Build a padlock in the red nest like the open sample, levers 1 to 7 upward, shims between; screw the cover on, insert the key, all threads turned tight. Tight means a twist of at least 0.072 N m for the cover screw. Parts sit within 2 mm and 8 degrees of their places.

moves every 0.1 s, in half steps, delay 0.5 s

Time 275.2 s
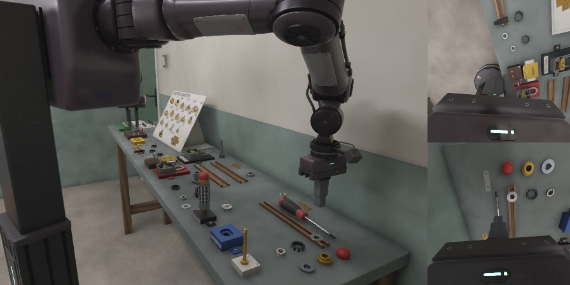C515 R566587419500600500410500456000e531480363 L414564555500600500599500511018e342478539

hold
hold
hold
hold
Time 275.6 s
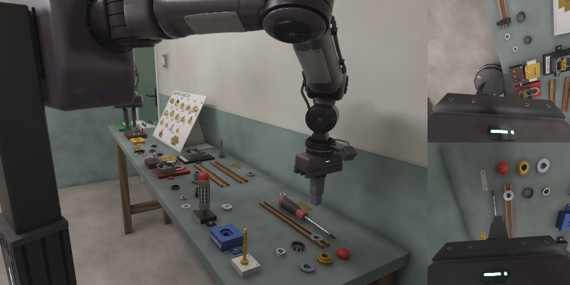C515 R563586418501600500410500456000e530480363 L411564555501600500599499511018e342478539

R507508493
R522520488
R533530480
R539536474
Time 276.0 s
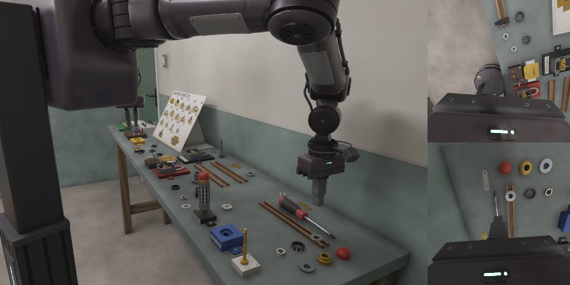C515 R564586418500600500410500456000e531480363 L412564555500600500599500511018e343478539

R535534475
R529526481
R519516488
R509508492
